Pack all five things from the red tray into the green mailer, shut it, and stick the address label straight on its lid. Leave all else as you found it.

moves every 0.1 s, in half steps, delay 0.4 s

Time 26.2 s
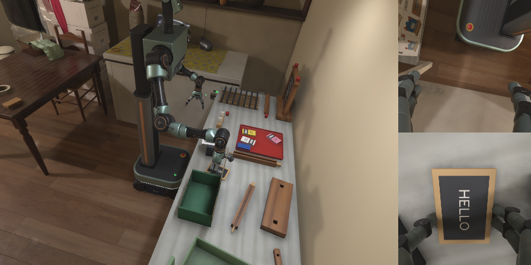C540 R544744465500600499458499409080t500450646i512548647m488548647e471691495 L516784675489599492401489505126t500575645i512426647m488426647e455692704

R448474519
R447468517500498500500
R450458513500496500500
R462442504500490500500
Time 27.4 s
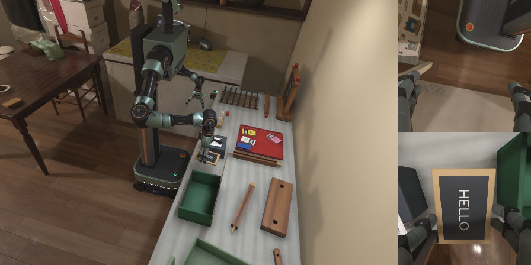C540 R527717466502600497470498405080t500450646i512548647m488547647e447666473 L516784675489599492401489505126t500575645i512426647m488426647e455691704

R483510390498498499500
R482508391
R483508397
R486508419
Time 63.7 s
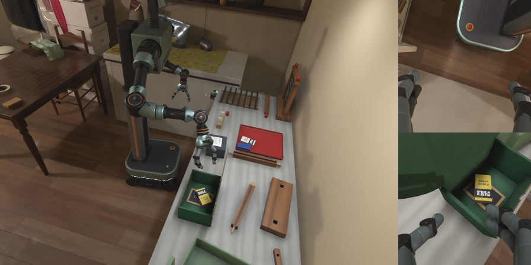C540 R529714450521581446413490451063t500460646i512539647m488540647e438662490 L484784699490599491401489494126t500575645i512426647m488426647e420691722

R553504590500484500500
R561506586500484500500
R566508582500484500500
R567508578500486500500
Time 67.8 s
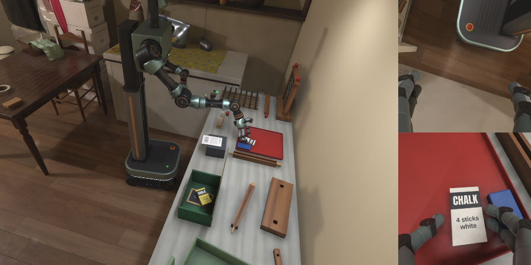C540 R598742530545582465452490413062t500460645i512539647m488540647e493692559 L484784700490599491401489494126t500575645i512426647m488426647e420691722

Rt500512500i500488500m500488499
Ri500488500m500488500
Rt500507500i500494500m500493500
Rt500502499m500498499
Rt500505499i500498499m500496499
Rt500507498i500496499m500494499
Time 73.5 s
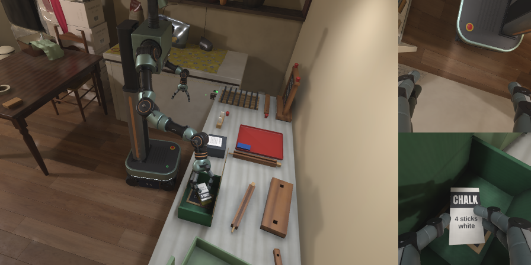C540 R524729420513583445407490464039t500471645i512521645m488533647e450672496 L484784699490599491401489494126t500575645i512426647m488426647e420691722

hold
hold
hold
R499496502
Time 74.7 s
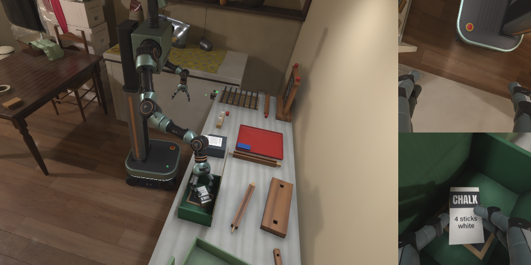C540 R524733419513583445407490464042t500469645i512522645m488534647e453674498 L484784699490599491401489494126t500575645i512426647m488426647e420691722

Ri500507500
hold
R498484503i500502500
R496462505
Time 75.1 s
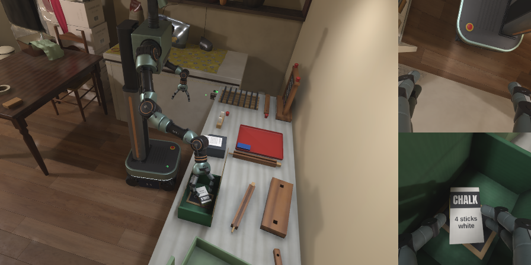C540 R524733420513583445407490464058t500462645i512534646m488540647e453674498 L484784699490599491401489494126t500575645i512426647m488426647e420691722

R494436511
R493416522
R499422544500494500500
R507446573500488500500
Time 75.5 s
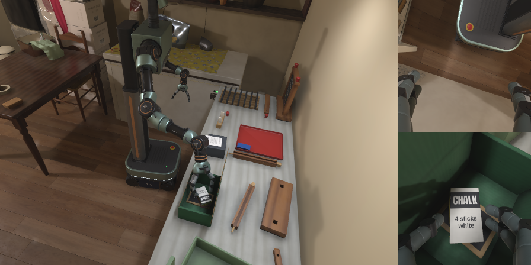C540 R524731420513582445407490464062t500460645i512539646m488540647e452674497 L484784699490599491401489494126t500575645i512426647m488426647e420691722

R514472598500484500500
R518488606502484501500
R522494607502482501500
R526496605500480500500
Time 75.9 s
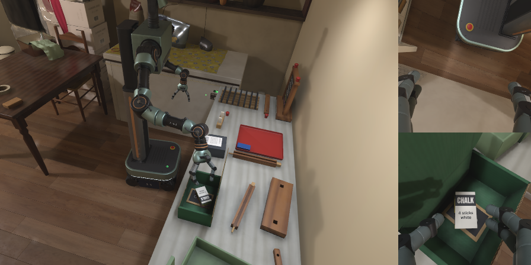C540 R524716426515582445408490461062t500460645i512539646m488540647e445666492 L484784699490599491401489494126t500575645i512426647m488426647e420691722

R531498601500480500500
R540500600501480498500
R546502595501480498500
R551504591500478500500
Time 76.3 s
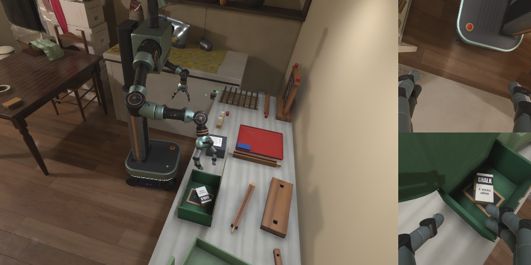C540 R529714448521582447414490450062t500460645i512539646m488540647e438661490 L484784699490599491401489494126t500575645i512426647m488426647e420692722

R559506587500478500500
R566506582500478500500
R568508579500476500500
R571510576499476502500
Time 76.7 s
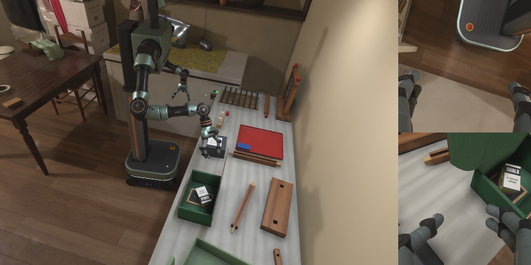C540 R538715469529582451422490438062t500460645i512539646m488540647e441673496 L484783699490599491401489494126t500575645i512426647m488426647e420692722

R573510573500478500500
R573508573500478500500
R573510573498476499500
R573510573498476499500
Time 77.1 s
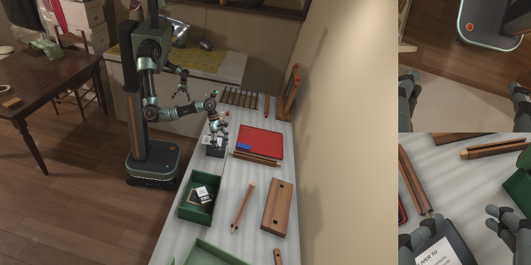C540 R552717486536582457434490425062t500460645i512539646m488540647e453690512 L484784699490599491401489494126t500575645i512426647m488426647e420691722

R571510571500478500500
R571508569500478500500
R563508563498480499500
R548506549500484497500
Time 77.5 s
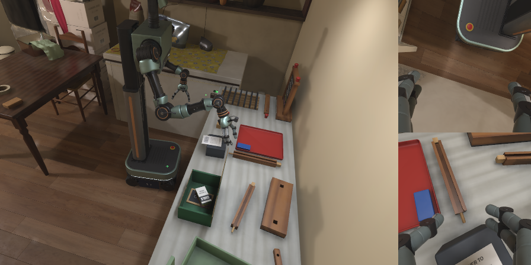C540 R569719502543582463448489415062t500460645i512539646m488540647e468698530 L484784700490599491401489494126t500575645i512426647m488426647e420691722

R528502529501490498500
hold
hold
hold
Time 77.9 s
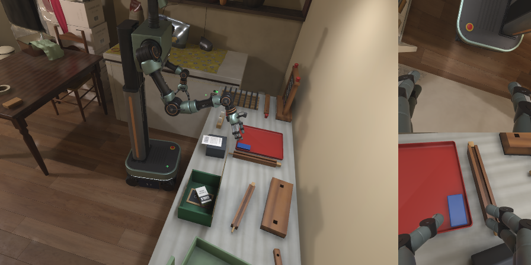C540 R583721515548582469461488409062t500460645i512539646m488539647e480698543 L484784700490599491401489494126t500575645i512426647m488426647e420691722

R497498500
hold
hold
R497500498
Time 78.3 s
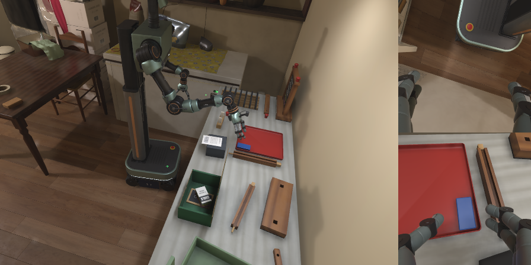C540 R586721518549582471464489407062t500460645i512539646m488539647e482697546 L484784700490599491401489494126t500575645i512426647m488426647e420691722

hold
hold
hold
R505514496t500501500i500499500m500499500
R514530495500498500500t500505500i500497500m500496500
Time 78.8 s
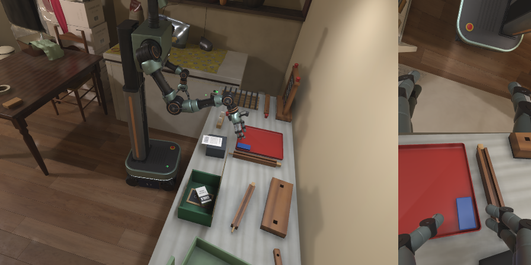C540 R586722518549582471464489407062t500460645i512539646m488539647e482697546 L484784700490599491401489494126t500575645i512426647m488426647e420691722

R520540493t500503500m500497500
R522544491i500498500
R519546492498498499500t500506500i500495500m500495500
R511540496t500502500i500499500m500498500
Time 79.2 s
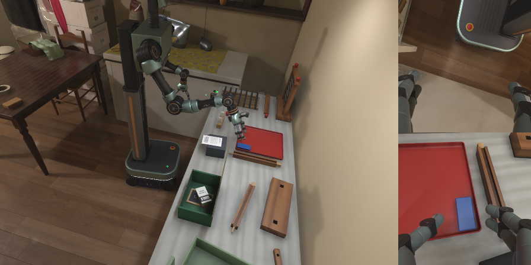C540 R587724517549582471464489407062t500460645i512539646m488539647e482697546 L484784700490599491401489494126t500575645i512426647m488426647e420691722

R504534498t500505499i500496500m500496499
R501526498500500500500t500498500i500501500m500501500
R498518499m500501500
R499510502i500501500
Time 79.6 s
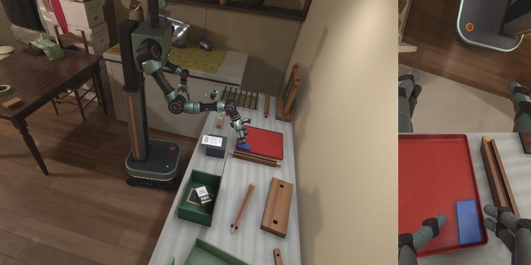C540 R591734516549582471465488407053t500465645i512535646m488535647e484696546 L484784700490599491401489494126t500575645i512426647m488426647e420691722

hold
R499500504
R500498510
R504498515
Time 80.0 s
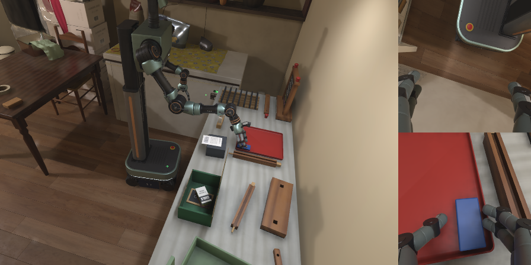C540 R592739516549582471465488407053t500465645i512535646m488535647e485695547 L484784700490599491401489494126t500575645i512426647m488426647e420691722

R504498515
R504498515
hold
R497498500m500499500
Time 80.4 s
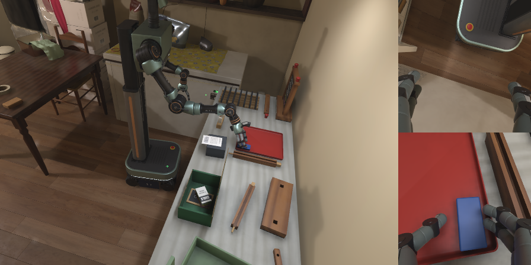C540 R592739517549582471465488407054t500464645i512535646m488535647e485696548 L484784700490599491401489494126t500575645i512426647m488426647e420691722

R495500494
R496502492
R498504493
R498508496
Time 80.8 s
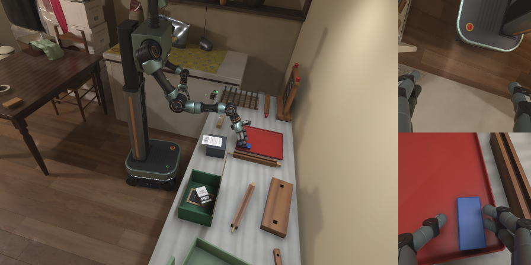C540 R593739520549582471465488407054t500464645i512535646m488535647e486695550 L484784700490599491401489494126t500575645i512426647m488426647e420691722

R498510499
R497510500
hold
hold
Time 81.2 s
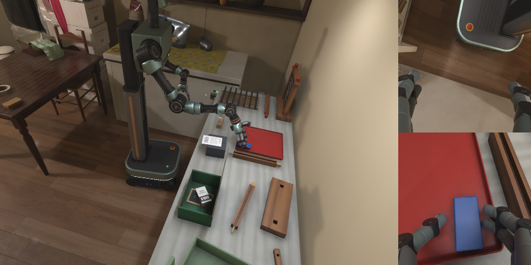C540 R593740518549582471465488407054t500464645i512535646m488535647e485696549 L484784700490599491401489494126t500575645i512426647m488426647e420691722

hold
Rt500500501i500499500m500499500
Rt500509500i500491500m500491500
Rt500512500i500488500m500488500
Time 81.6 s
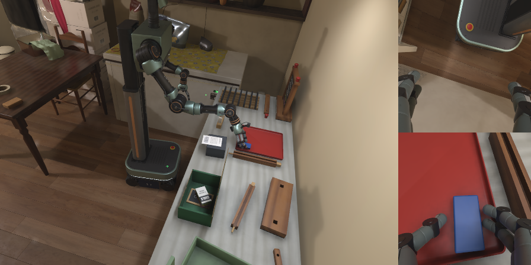C540 R593742518550582471465489407053t500465645i512535646m488535647e485696549 L484784700490599491401489494126t500575645i512426647m488426647e420691722

Rt500512500i500488500m500488500
Rt500503499i500498499m500497499
Rt500504498i500499499m500496498
Rt500507497i500498499m500493497
R498492499m500493498
R497480500t500508498i500496499m500492498
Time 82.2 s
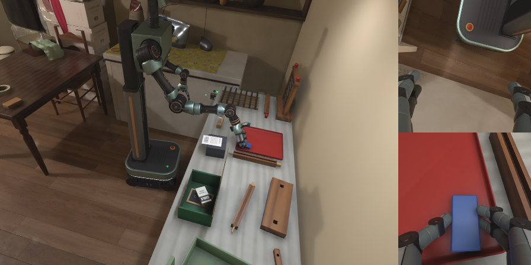C540 R593742518550582471465489407036t500473646i512524646m488528647e485696549 L484784700490599491401489494126t500575645i512426647m488426647e420691722

R500460500t500506499i500498500m500493499
R500440500t500505499i500499500m500494499
R492426494500504500500
R479420484500508500500m500493499
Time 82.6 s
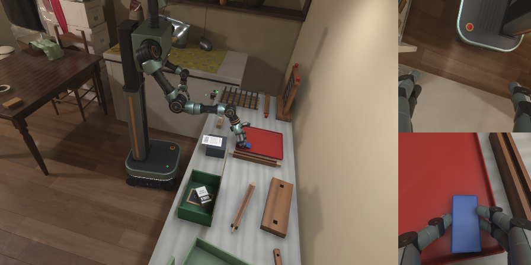C540 R592741518549582471465488407035t500473645i512524646m488528646e485696549 L484784700490599491401489494126t500575645i512426647m488426647e420691722

R458430466500516500500
R438456446500524500500
R422474434500532500500t500506499i500497499m500492498
R417484430500534500500t500507499m500491498
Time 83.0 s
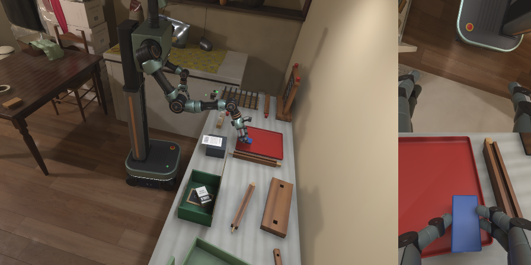C540 R591729518549582470464488408035t500473645i512524646m488528647e486695548 L484784700490599491401489494126t500575645i512426647m488426647e420691722

R414486428500536500500t500506499m500492498
R414486428500536500500t500505499i500498500m500493499
R416486429500534500500m500494499
R417486427500534500500
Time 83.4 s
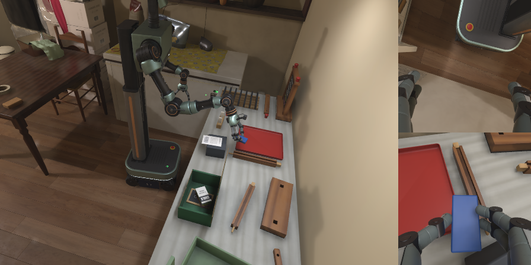C540 R578720506543582462447488416035t500473645i512524646m488528647e480697541 L484784700490599491401489494126t500575645i512426647m488426647e420691722

R417488427500534500500
R418488426499534502500
R421488423499532502500
R429488419500528500500
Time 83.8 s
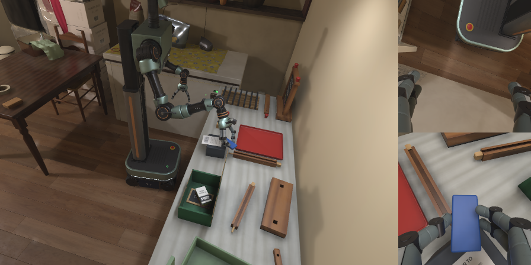C540 R560718491532582453428489431035t500473645i512524646m488528647e468697528 L484784700490599491401489494126t500575645i512426647m488426647e420691722

R435490413500524500500
R441492405502522501500
R451494403502516501500
R459496399500510500500
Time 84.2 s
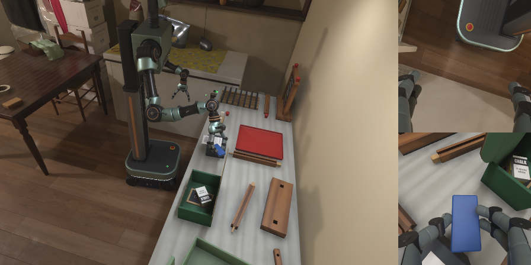C540 R543715475520582446414488451035t500473645i512524646m488528647e457691513 L484784699490599491401489494126t500575645i512426647m488426647e420691722

R468496396500506500500
R474498392
R478500396
R481500396t500506498i500497499m500492498
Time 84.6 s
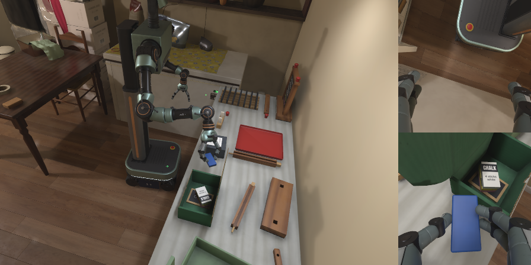C540 R532715454512582444408488463035t500473645i512524646m488528647e447677499 L484784699490599491401489494126t500575645i512426647m488426647e420691722

R485498411t500507498i500496499m500491498
R488498433
R492498461t500508498i500495498m500490498
R496498485
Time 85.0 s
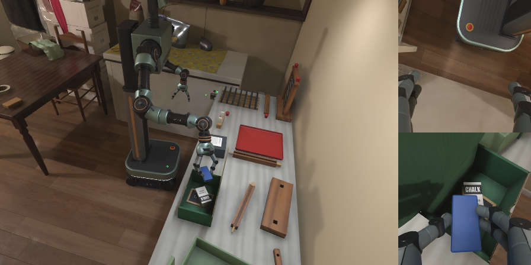C540 R527715431511583445407488465035t500473645i512524646m488528647e446668493 L484784699490599491401489494126t500575645i512426647m488426647e420691722

Rt500506499i500497499m500493499
hold
R498496503498500499500
hold
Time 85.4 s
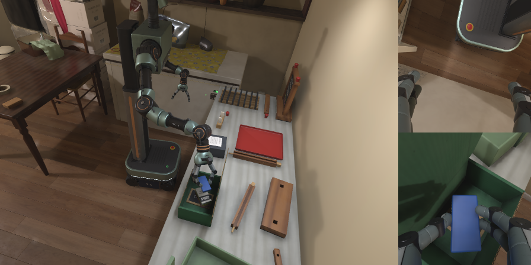C540 R524715419511583445407488465035t500473645i512524646m488527647e450667493 L484784699490599491401489494126t500575645i512426647m488426647e420691722

R499500502
R501516498
R504532495
R502542494
